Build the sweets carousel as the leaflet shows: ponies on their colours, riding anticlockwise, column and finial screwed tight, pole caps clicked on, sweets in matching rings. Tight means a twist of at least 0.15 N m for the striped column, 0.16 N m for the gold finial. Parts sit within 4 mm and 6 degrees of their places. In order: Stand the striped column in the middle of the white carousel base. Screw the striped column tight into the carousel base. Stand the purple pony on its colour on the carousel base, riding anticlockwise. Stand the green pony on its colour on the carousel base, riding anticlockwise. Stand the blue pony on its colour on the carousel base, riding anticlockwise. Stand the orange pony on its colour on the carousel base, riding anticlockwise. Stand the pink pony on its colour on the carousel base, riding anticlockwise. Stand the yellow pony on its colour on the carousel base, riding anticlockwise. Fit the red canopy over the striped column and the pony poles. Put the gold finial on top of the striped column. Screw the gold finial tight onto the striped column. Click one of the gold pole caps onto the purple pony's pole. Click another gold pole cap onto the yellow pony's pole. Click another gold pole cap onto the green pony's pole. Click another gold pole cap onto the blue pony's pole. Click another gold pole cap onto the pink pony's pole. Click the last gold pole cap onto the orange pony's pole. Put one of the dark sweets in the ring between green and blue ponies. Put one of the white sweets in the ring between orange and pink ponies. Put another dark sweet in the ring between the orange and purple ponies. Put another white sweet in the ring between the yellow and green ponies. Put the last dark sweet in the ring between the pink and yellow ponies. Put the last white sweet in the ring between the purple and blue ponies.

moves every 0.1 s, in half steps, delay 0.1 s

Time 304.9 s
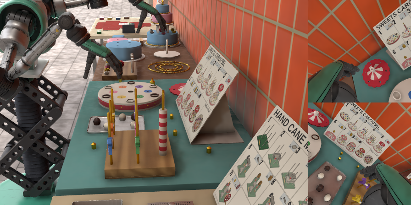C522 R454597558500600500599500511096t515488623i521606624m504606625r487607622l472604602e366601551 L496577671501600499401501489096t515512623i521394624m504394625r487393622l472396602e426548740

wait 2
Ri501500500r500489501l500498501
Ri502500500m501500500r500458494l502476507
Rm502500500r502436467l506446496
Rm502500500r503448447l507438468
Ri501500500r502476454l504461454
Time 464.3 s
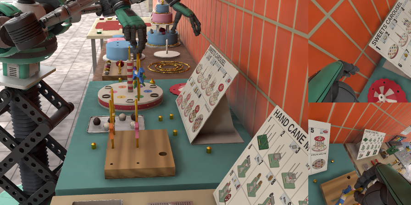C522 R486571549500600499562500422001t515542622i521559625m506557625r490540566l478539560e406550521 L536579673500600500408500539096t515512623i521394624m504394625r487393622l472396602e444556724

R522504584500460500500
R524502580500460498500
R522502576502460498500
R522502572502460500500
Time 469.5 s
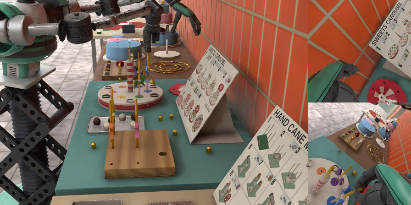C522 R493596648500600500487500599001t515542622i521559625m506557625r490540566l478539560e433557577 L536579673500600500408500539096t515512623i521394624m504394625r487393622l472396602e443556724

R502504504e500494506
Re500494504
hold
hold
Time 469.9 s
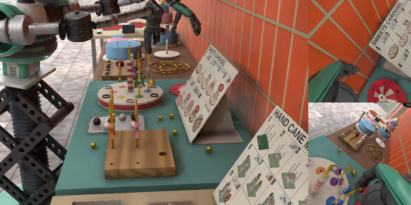C522 R494597649500600500487500599001t515542622i521559625m506557625r490540566l478539560e433556578 L536579673500600500408500539096t515512623i521394624m504394625r487393622l472396602e443556724

hold
hold
R498500498
R498500496
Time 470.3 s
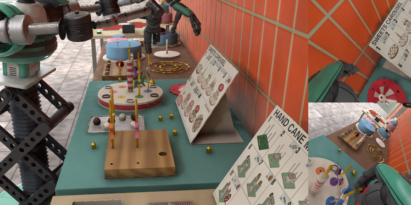C522 R494597649500600500487500599001t515542622i521559625m506557625r490540566l478539560e433556578 L536579673500600500408500539096t515512623i521394624m504394625r487393622l472396602e443556724

Re500492494
R500502498
R500504500
R500506500
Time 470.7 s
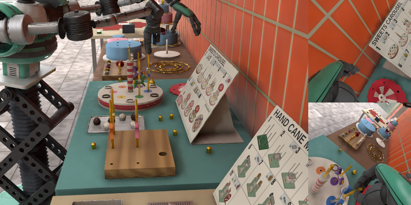C522 R493597649500600500487500599001t515542622i521559625m506557625r490540566l478539560e433556577 L536579673500600500408500539096t515512623i521394624m504394625r487393622l472396602e444556724

R500504500
hold
Ri500497500
R500502500
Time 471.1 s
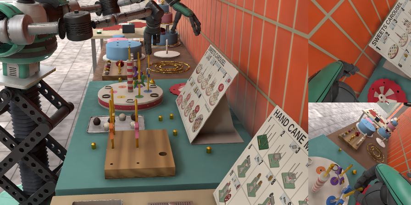C522 R494598649500600500487500599001t515542622i521559625m506557625r490540566l478539560e433556577 L536579673500600500408500539096t515512623i521394624m504394625r487393622l472396602e444556724

hold
hold
R500500500
R500498500
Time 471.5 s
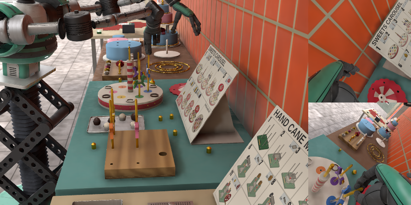C522 R494598649500600500487500599001t515541622i521558626m506557625r490540566l478539560e433556577 L536579673500600500408500539096t515512623i521394624m504394625r487393622l472396602e444556724

R500496500
R498494500
R498494500
hold
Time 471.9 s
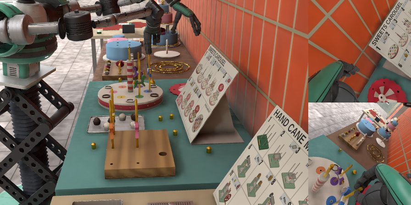C522 R494597649500600500487500599001t515541622i521558626m506557625r490540566l478539560e433556577 L536579673500600500408500539096t515512623i521394624m504394625r487393622l472396602e444556724

hold
R500498500
hold
hold
